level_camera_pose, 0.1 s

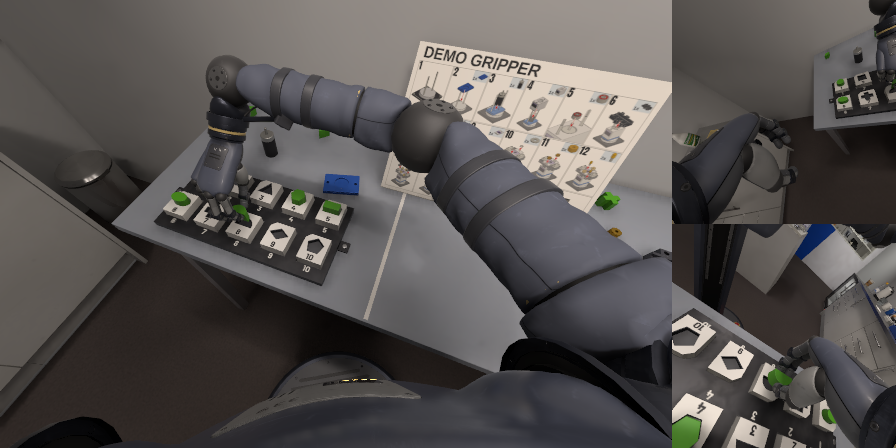R -189 425 313, 0 100 0, -38 0 -92, 13, tips 15 33 124, 23 60 125, 6 61 125, -10 43 56, -22 42 51. L -499 198 145, 0 100 0, 15 0 -99, 37, tips 15 -21 124, 24 -73 126, 6 -73 126, -10 -41 66, -21 -39 60. Base. Camera 505, 0 84 55, 100 0 0
R453606328500600500462500408013t500500500i500500500m500500500r500500500l500500500 L375549286500600500515500401037t500500500i500500500m500500500r500500500l500500500 B500500500

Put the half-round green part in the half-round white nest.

R452610328500600500463500407000t502520493i498489496m500491496 L376549286500600500515500401037t500501500
